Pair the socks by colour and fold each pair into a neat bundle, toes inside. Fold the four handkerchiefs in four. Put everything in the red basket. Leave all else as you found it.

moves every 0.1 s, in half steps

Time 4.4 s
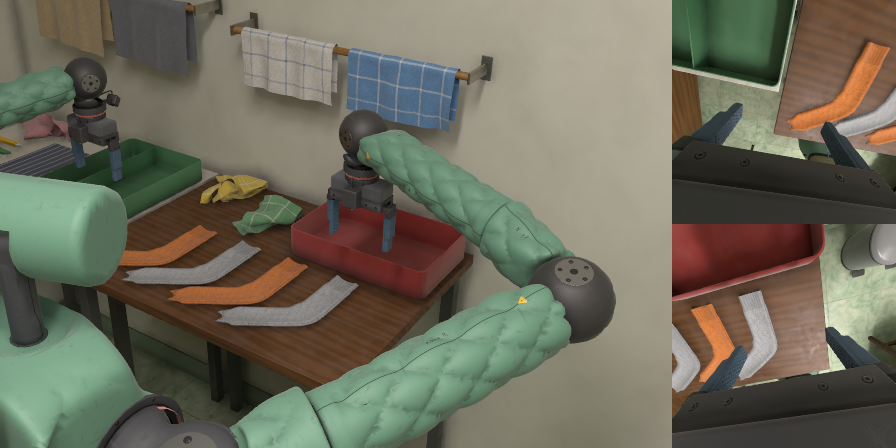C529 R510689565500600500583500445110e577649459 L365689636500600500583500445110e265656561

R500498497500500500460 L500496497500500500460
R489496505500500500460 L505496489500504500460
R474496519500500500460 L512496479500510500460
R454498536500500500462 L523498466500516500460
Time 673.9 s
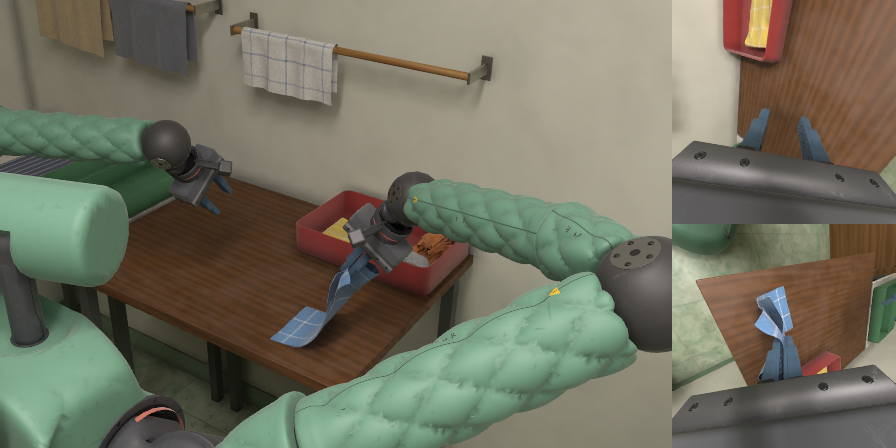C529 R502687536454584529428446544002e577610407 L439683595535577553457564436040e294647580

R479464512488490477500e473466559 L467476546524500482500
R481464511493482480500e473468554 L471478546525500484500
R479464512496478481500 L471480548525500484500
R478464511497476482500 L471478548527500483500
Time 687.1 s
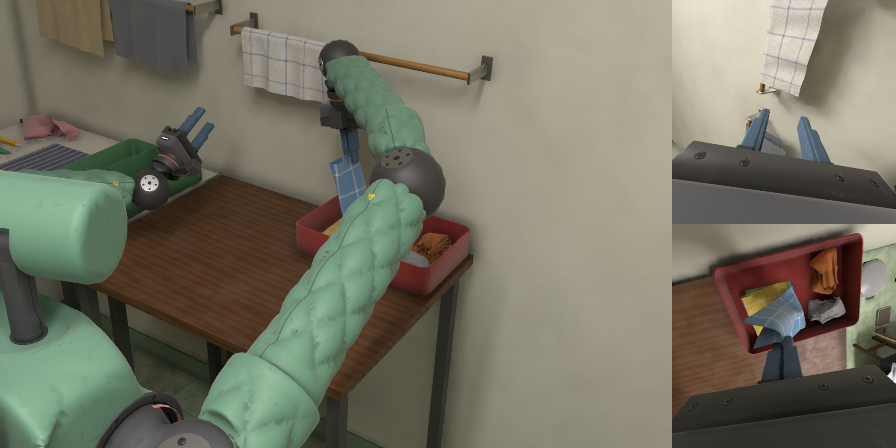C529 R506676628515598490582482446002e525631507 L424661655548451573528587541040e279675574

R480522510501500502500
R480522510502500503500
R478522511
R477524512502500503500
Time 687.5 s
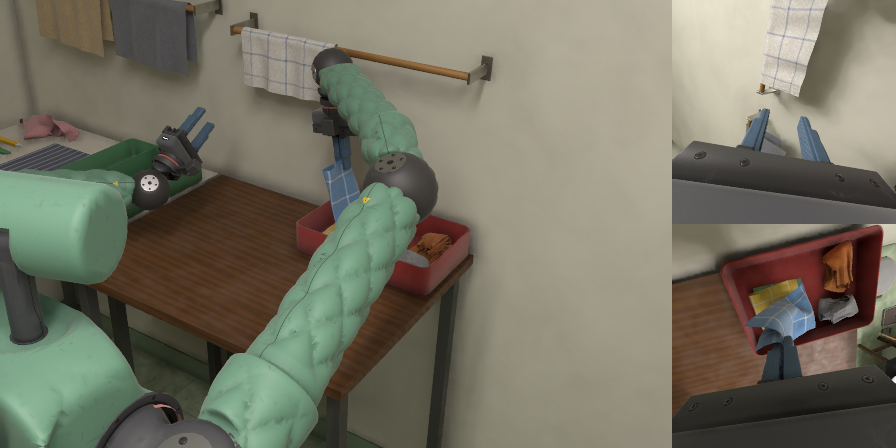C529 R502681630513599491582484446002e522634510 L424661655548451572528587541040e279675574

R478524511
R480522510504500502500
R480524510504500505500
R480524510505500506500
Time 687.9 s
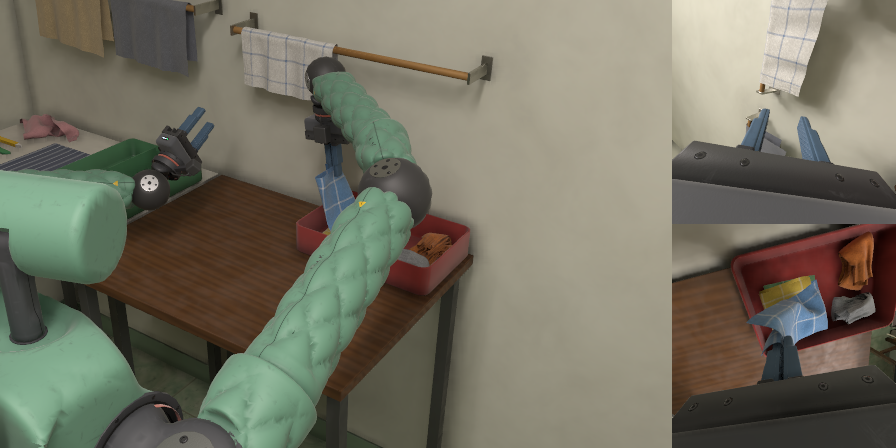C529 R497687633511599493583487445002e521638512 L424661655548450572528587541040e279675574

R480524510506500508500
R478524511506500508500
R480524510506500508500
R483520507505500506500
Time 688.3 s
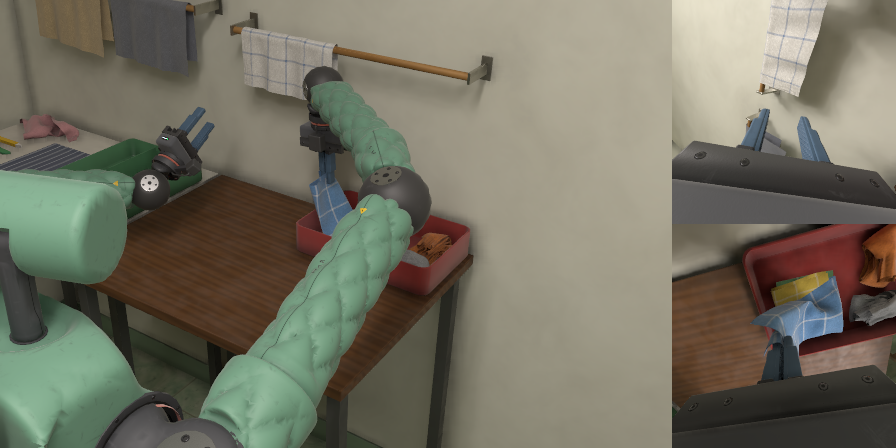C529 R493693636505600497583494445002e521642513 L424661655548451573528587541040e279675574

R488514504504500505500
R494504502
hold
hold
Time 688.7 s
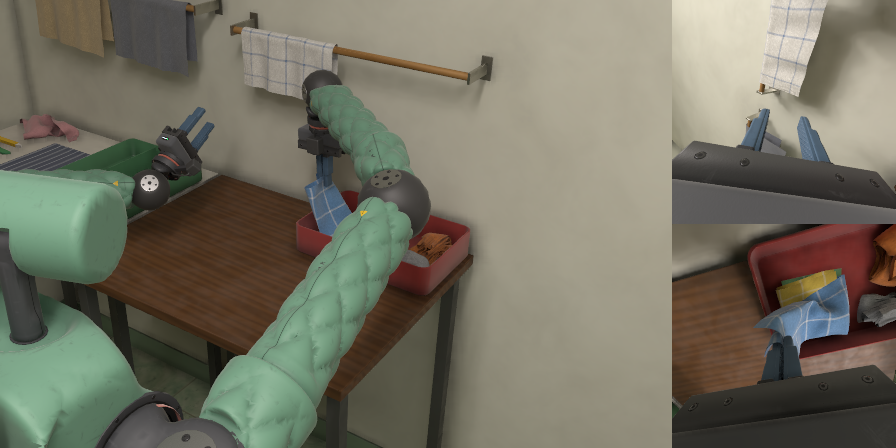C529 R492694637504600498583496445002e521643514 L424661655548450572528587541040e279675574

hold
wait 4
R504490492
R512482489
R520472483499500498500
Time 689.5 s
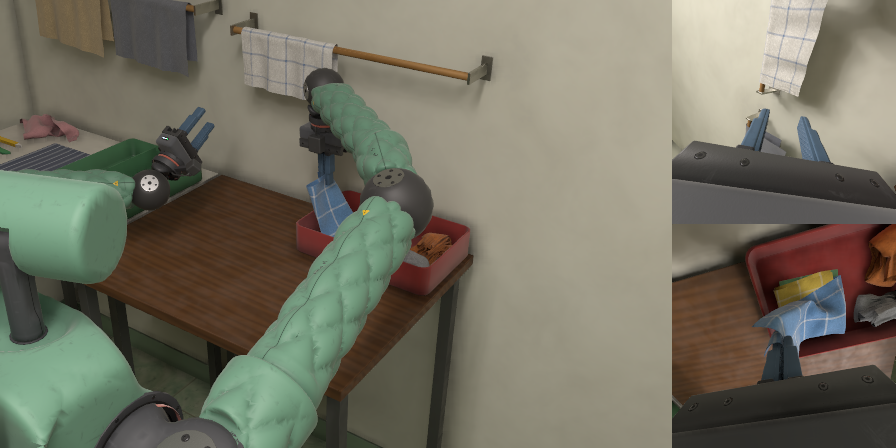C529 R493693636504600498583496445002e522642513 L424661655548451573528587541040e279675574

R525464480
R526460478498500497500e490488503
R526462478e491488501
R525464480
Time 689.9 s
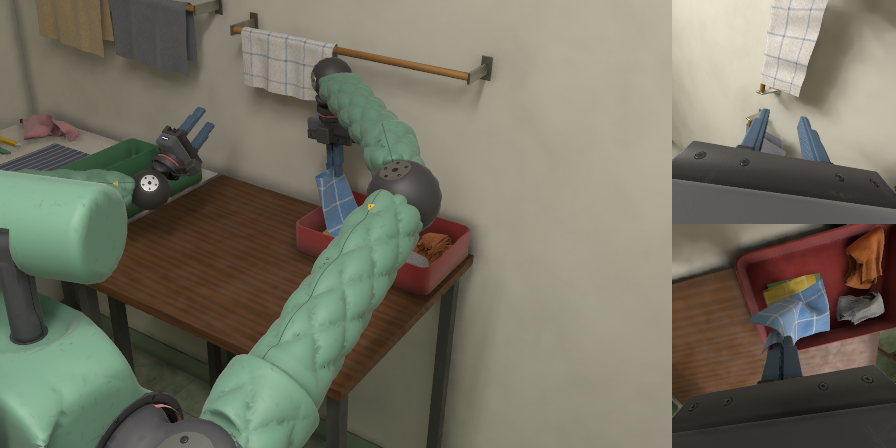C529 R498685632506600496583493445002e524638510 L424661655548450572528587541040e279675574

R529462479499500498500
R529464479
R530466476500500500500
R528464474501500502500
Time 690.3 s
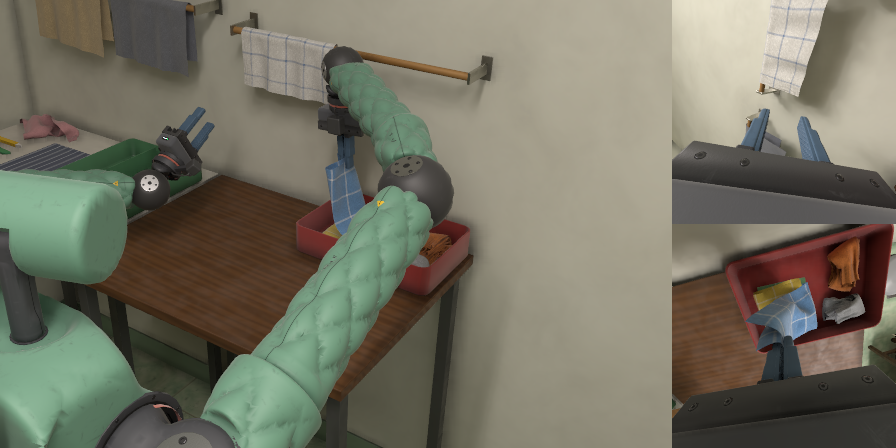C529 R504678628506600496583493445002e528634507 L424661655548450572528587541040e279675574

R530464473
R528464477501500502500
R525464480
R519460482501500502500
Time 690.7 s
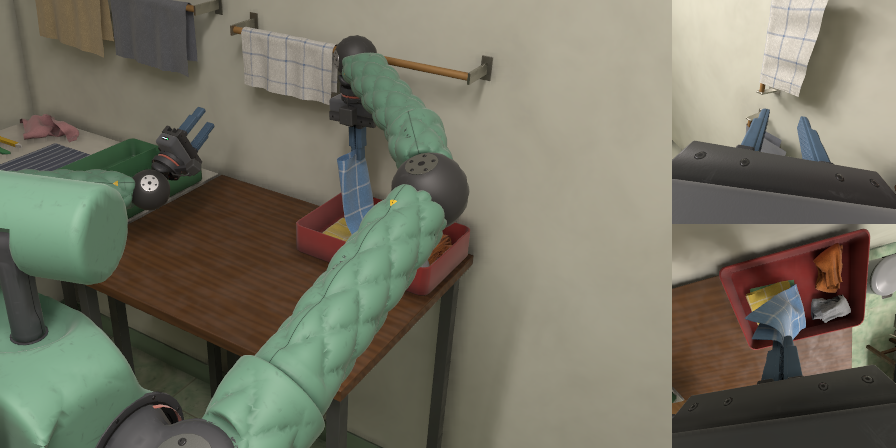C529 R510671624505600497583494445002e533631502 L424661655548450572528587541040e278675574

R513456483502500503500
R511450487504500505500
R509448489504500505500
R504456492504500505500
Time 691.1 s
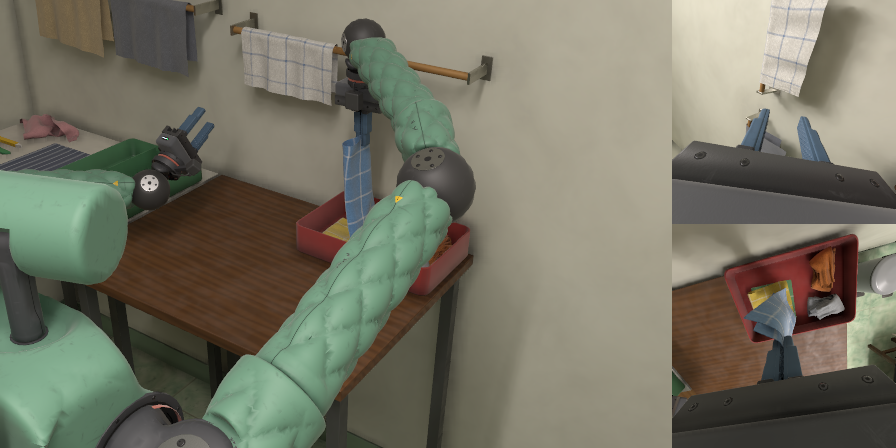C529 R512662622502600499583498445002e534627499 L424661655548450572528587541040e278675574

R498464497504500505500
R481474508505500506500
R467478519505500506500
R458486523504500505500
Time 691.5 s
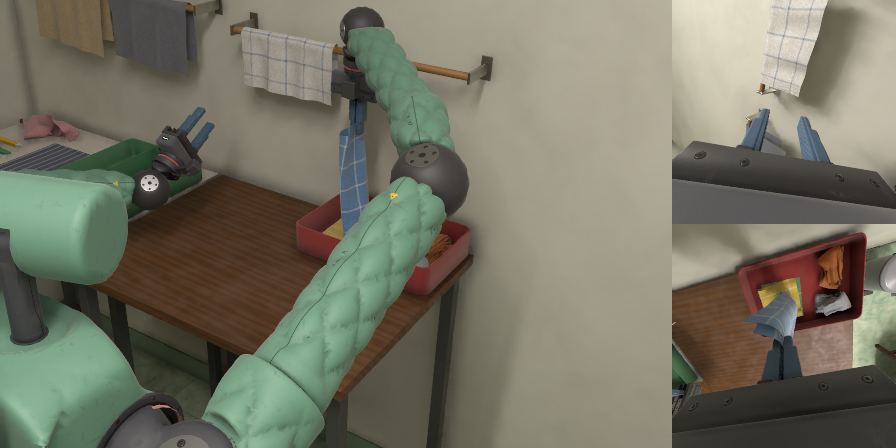C529 R507657625498600502583503445002e532626501 L424661655548451573528587541040e278675574

R456490524504500505500
R458496523504500505500
R462498523505500506500
R468500518
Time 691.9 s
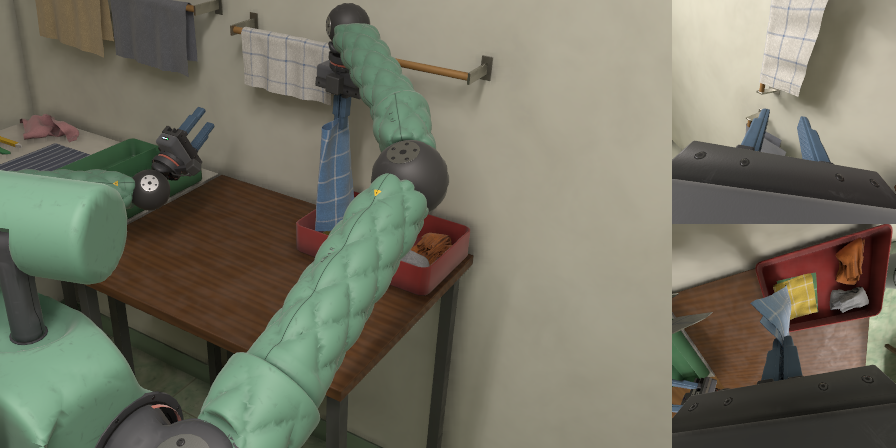C529 R499657631494600504583507445002e525627505 L424661655548451573528587541040e279675574

R478500511504500502500
R486500505
hold
hold
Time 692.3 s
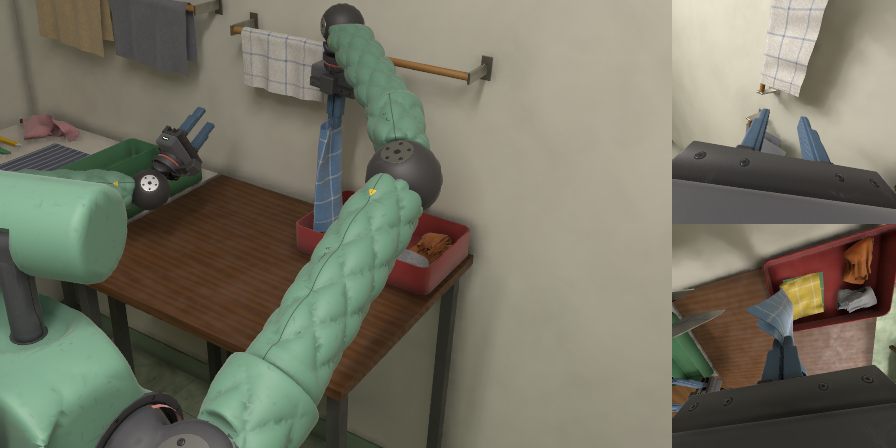C529 R496657633494600505583508445002e523628507 L424661655548450572528587541040e279675574

hold
R501496494
hold
hold
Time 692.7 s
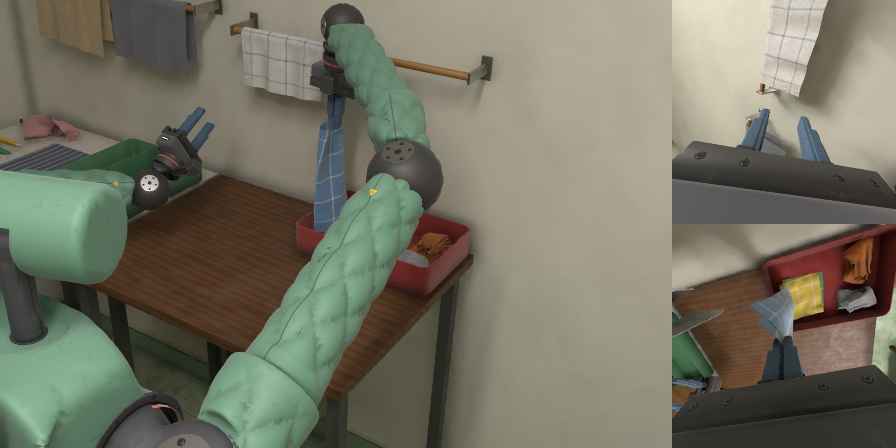C529 R496657632494600505583508445002e523628507 L424661655548450572528587541040e279675574

hold
hold
hold
hold
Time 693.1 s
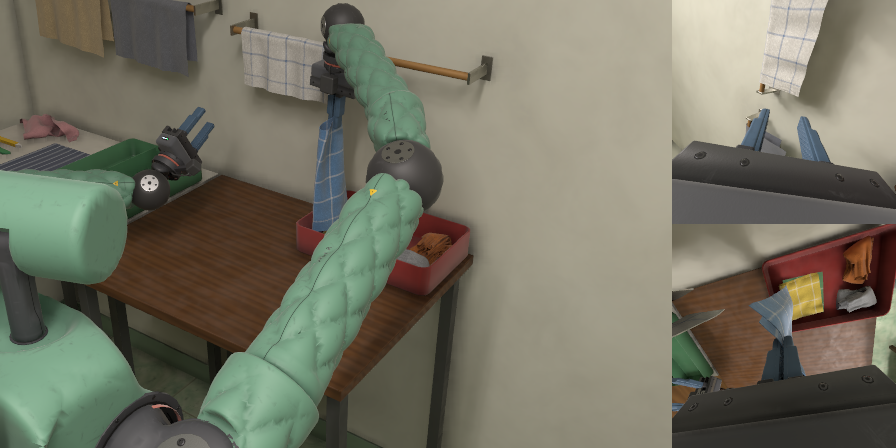C529 R496657632494600505583508445002e523628507 L424661655548451573528587541040e279675574

hold
hold
hold
hold
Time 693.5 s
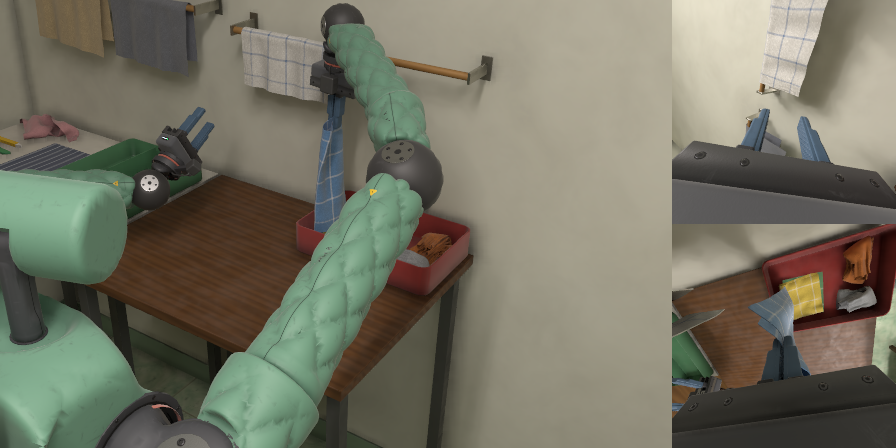C529 R496657632494600505583508445002e523628507 L424661655548451572528587541040e279675574

R497504500501500502500e477512519
R494514502502500503500e481516521
R494520502504500505500
R499522498505500506500
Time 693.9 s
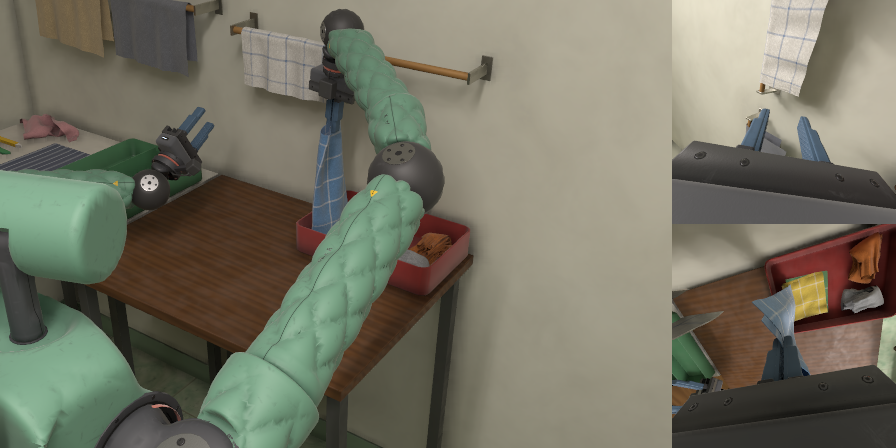C529 R495661633492599506583511445002e524629507 L424661655548450573528587541040e279675574

R510522490505500506500
R520518483504500505500
R528514480504500505500
R525514480
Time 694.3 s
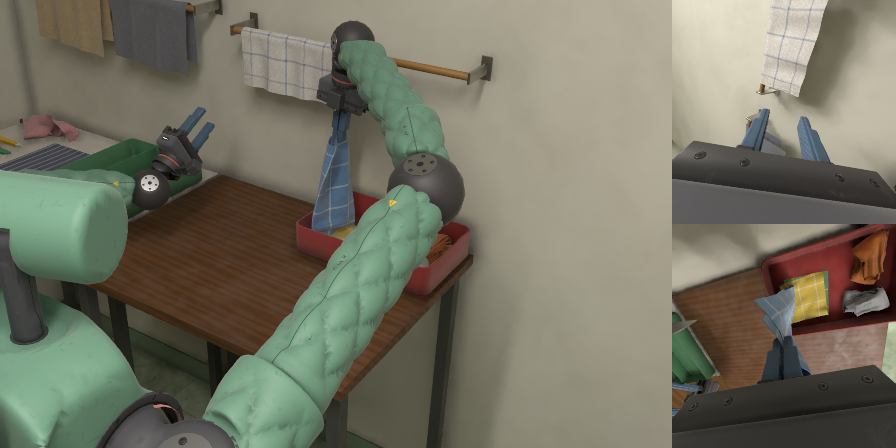C529 R499664631488599509583514445002e531631503 L424661655548451572528587541040e279675574

R526518481501500504500
R522520482
R523522484502500503500
R520520483
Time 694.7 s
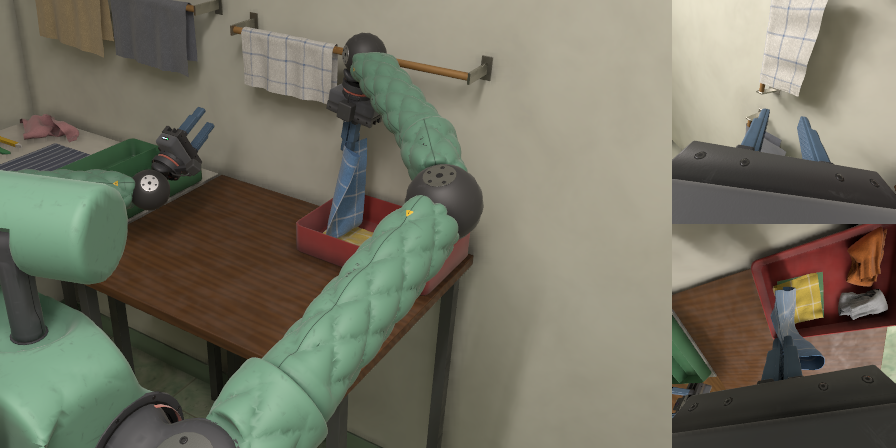C529 R504670628486599510582517446002e538634500 L424661655548451573528587541040e278675574

R523520484502500503500
R521522485
R523524484
R521524485499500498500
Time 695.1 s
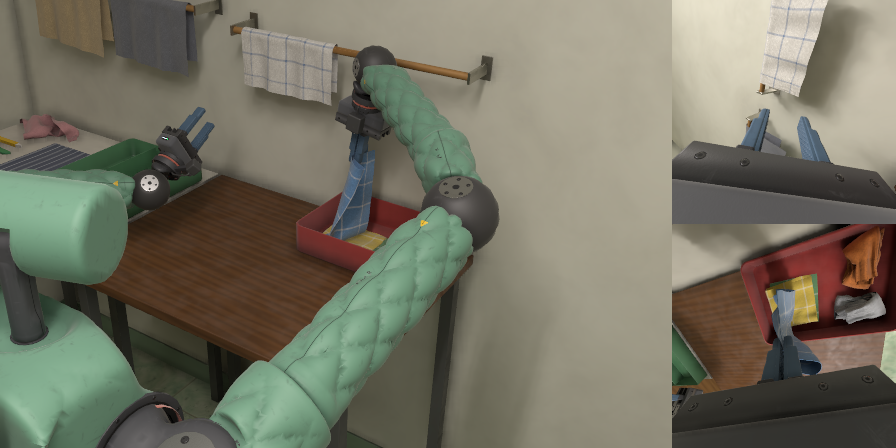C529 R508674626485598510582518446002e544638496 L424661655548450572528587541040e278675574

R523522484
R520522483498498497500
R523522484
R521524485499500498500
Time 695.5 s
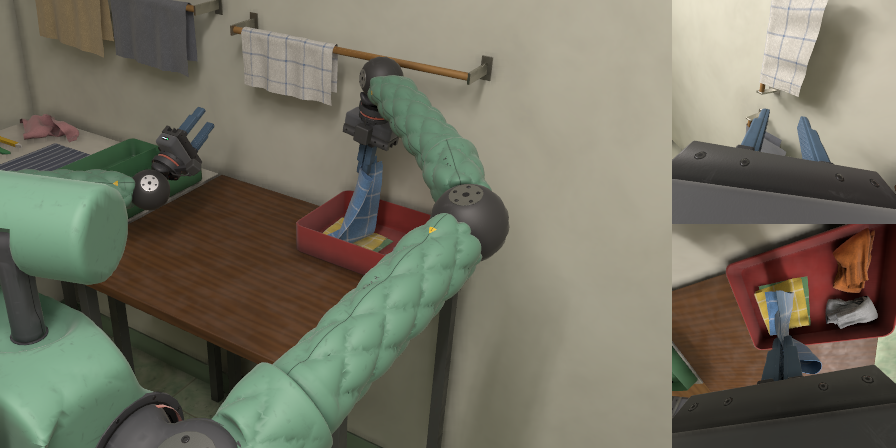C529 R512680623487599509583516446002e547640494 L424661655548450572528587541040e278675574

R521526485499500498500
R521526485498500497500
R521524485496500495500e496510505
R521522485497500492500
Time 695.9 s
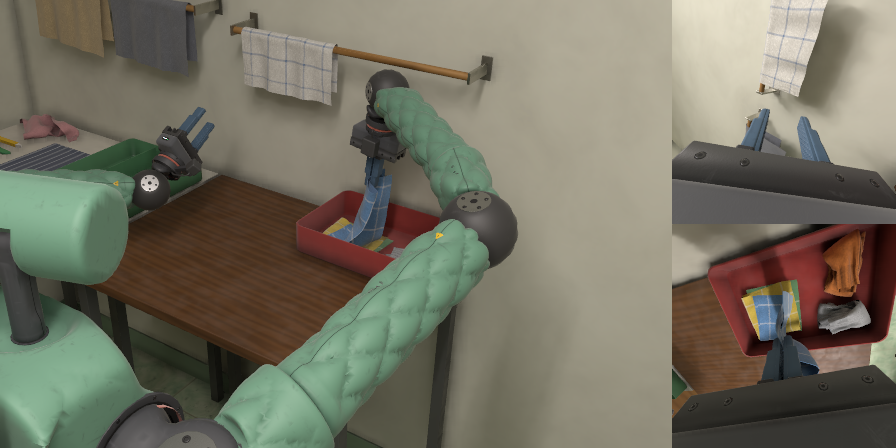C529 R517686620490599507583513446002e550641492 L424661655548451573528587541040e278675574

R520522483497500492500
R520524483495500494500
R521526485496500495500
R519526486496500495500
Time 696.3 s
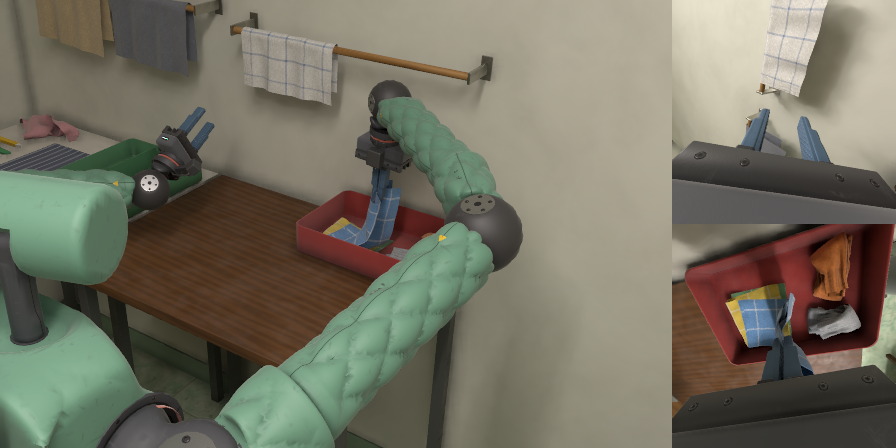C529 R521691618494600505583508445002e552642491 L424661655548450572528587541040e278675574

R518520487496500495500
R512512489
R507504493
hold
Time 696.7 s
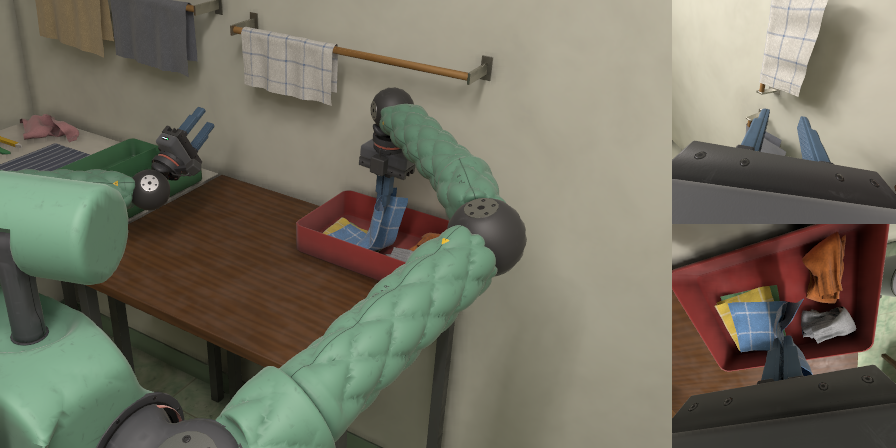C529 R523695616496600503584505445002e553643490 L424661655548450572528587541040e278675574

hold
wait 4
R504498495501500502500
R510500493504500505500
R517502490507500510500
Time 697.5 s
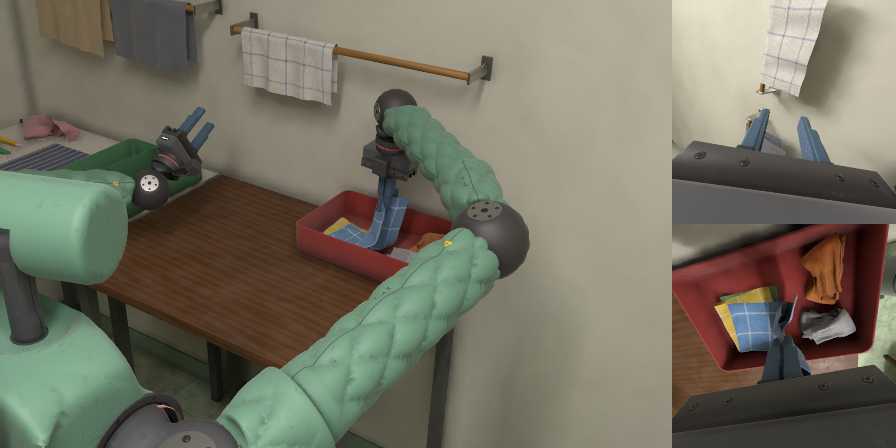C529 R525695616494600504583508445002e554644489 L424661655548450572528587541040e278675574

R521504488508500511500
R522504486509502513500
R522506486509500513500
R523506488511500515500
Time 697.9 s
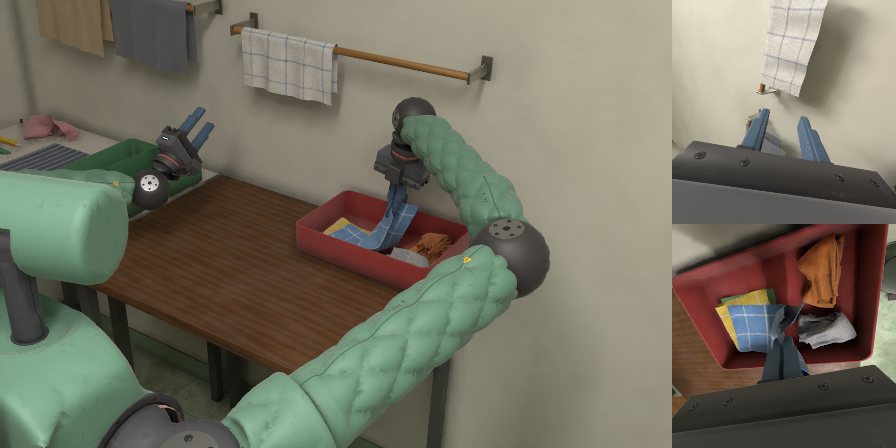C529 R529697614485598511582519446002e561648483 L424661655548450572528587541040e278675574

R523504488509500516500
R523504488508500514500
R521506488509500513500
R522504489511500515500
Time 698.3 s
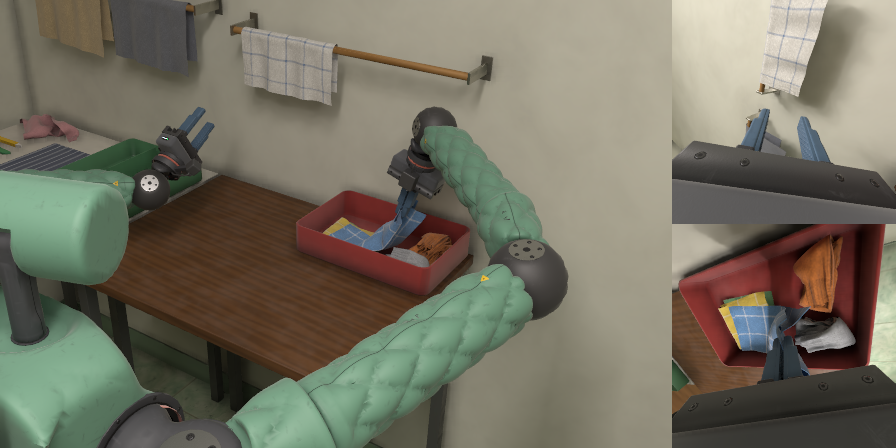C529 R533698612476596516580529447002e567653477 L424661655548451573528587541040e278675574

R523506488511500515500
R525506490509500516500
R522506489510500517500
R522508489512500516500
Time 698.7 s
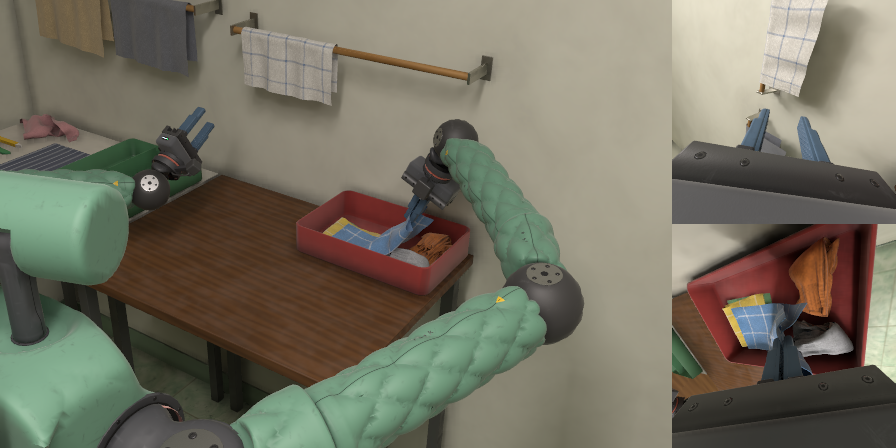C529 R539701610465590523575543450002e572660472 L424661655548451573528587541040e278675574

R523506491512500516500
R522506489511500515500
R522506489511500515500e510532490
R517504490509500513500
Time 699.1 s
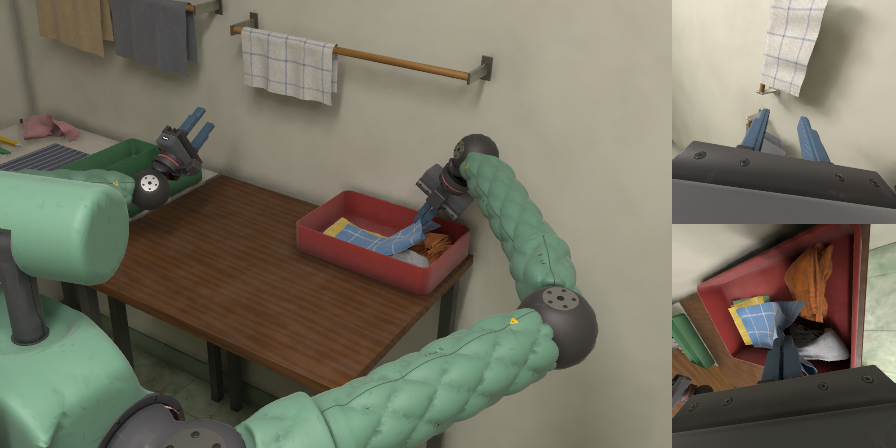C529 R543703609455584530570554454002e576666466 L424661655548451572528587541040e278675574

R514502492507500510500
hold
R503498498
hold
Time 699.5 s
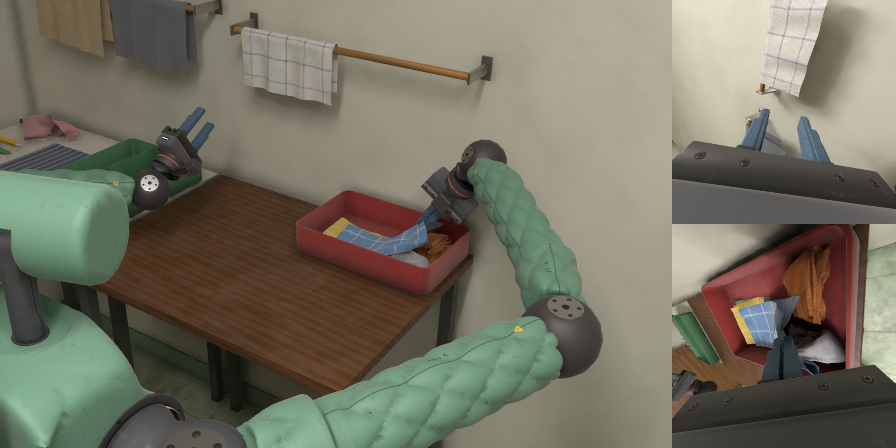C529 R544703608453582532569557455002e577668464 L424661655548451573528587541040e278675574

hold
hold
R494496499498500497500
R488498501494498492500
R479496505492498486500
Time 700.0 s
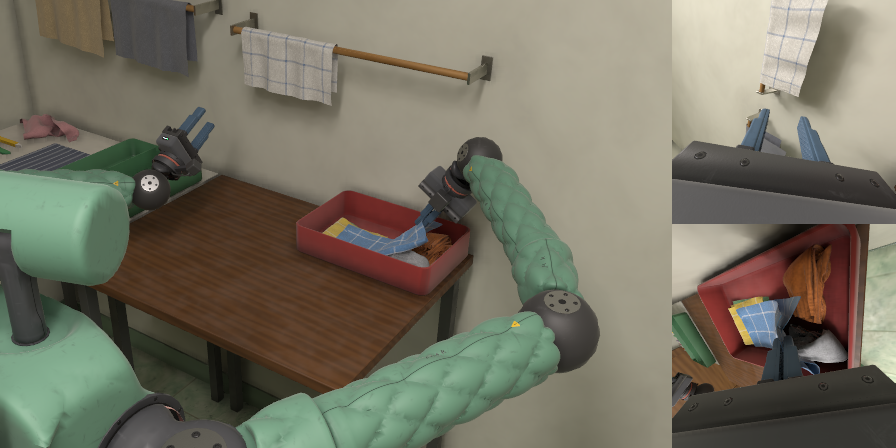C529 R543703609456585529571553454002e576667465 L424661655548450572528587541040e278675574

R476496508490498483500
R475496506489498481500
R475498506487496482500
R476496508489496481500
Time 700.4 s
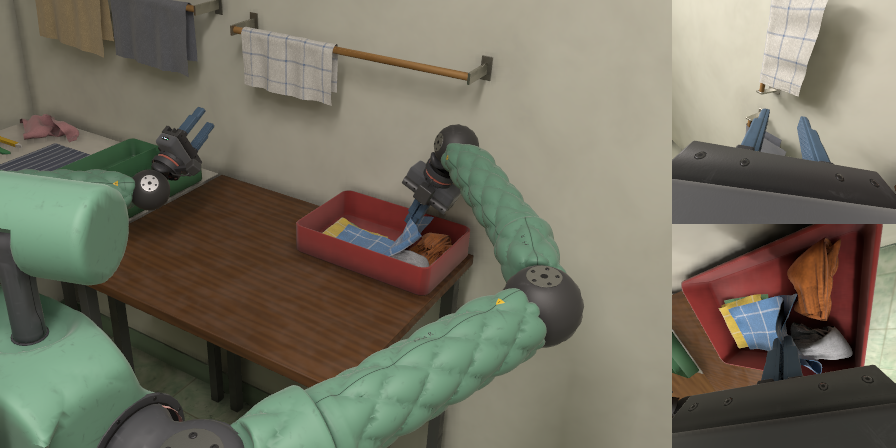C529 R538703611467592521578539452002e572661472 L424661655548450573528587541040e278675574

R474496509489498481500
R476494508488500479500
R476494508488500479500
R476492508488500479500
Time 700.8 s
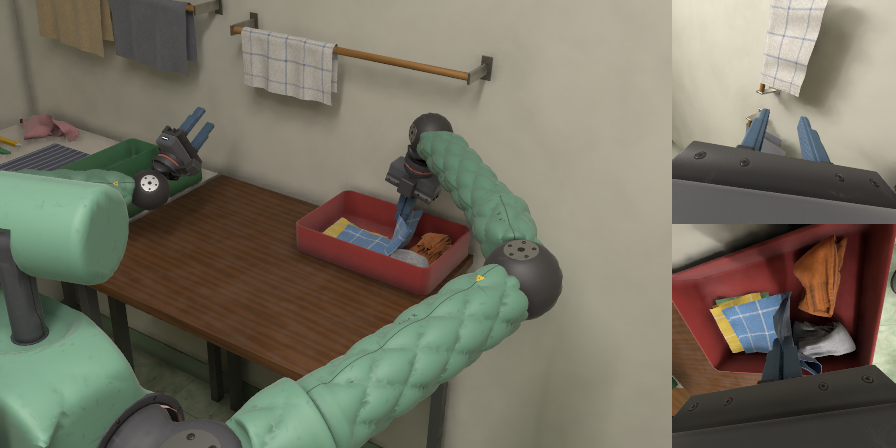C529 R532703613480597513583524449002e565655479 L424661655548450573528587541040e278675574

R476492508488500479500
R477492509486500478500
R477494509486500478500
R476494508488500479500
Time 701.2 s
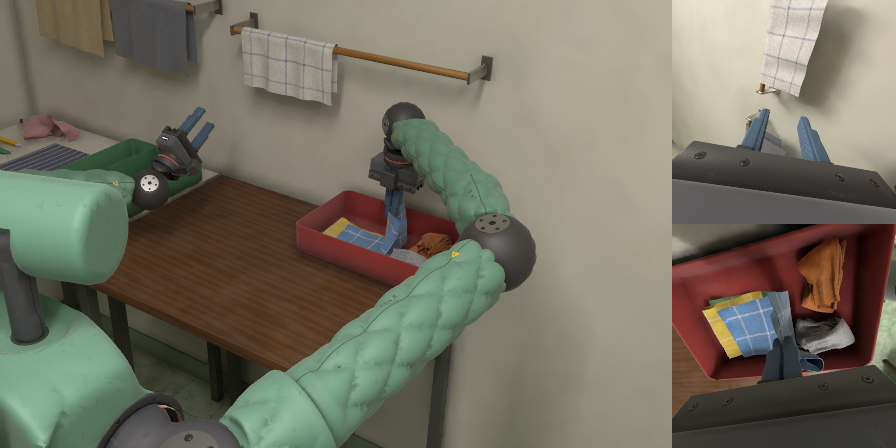C529 R527702616495600503585506448002e557648488 L424661655548450573528587541040e278675574

R476496508489500481500
R477496509491500484500e448492547
R475500510493500487500e450494546
R474502512495500489500
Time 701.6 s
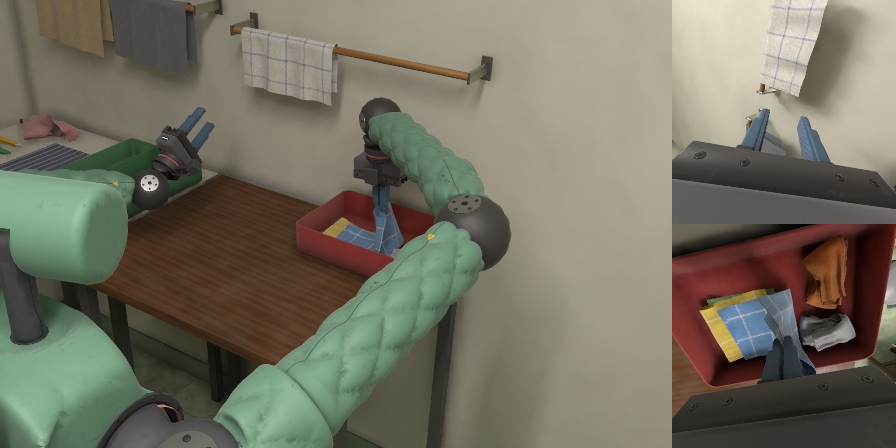C529 R522702618506600497585493448002e548644495 L424661655548450573528587541040e278675574

R473504510495500489500
R473504510493500487500
R477504509493500487500
R475504510493500487500
